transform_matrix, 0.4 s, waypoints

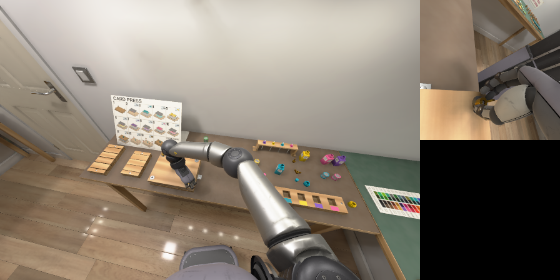R 420 62 868, 0 1 -100, -84 -54 -1, 16, tips 13 25 104, 20 54 105, 5 54 105, -8 33 56. Base. Head -5 49. Camera 129 -7 1495, 66 -6 -75, -9 -100 0
matrix: 0.544 -0.839 0.003 0.420 -0.839 -0.544 0.007 0.062 -0.004 -0.007 -1.000 0.868; gripper: 0.016; thumb: 0.013 0.025 0.104; index: 0.020 0.054 0.105; middle: 0.005 0.054 0.105; ring: -0.008 0.033 0.056
base: 0.000 0.000 0.000
head: -0.088 0.850

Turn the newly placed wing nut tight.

matrix: -0.532 -0.847 -0.004 0.417 -0.847 0.532 -0.002 0.062 0.004 0.002 -1.000 0.868; gripper: 0.012; thumb: 0.015 0.028 0.103; middle: 0.005 0.052 0.104
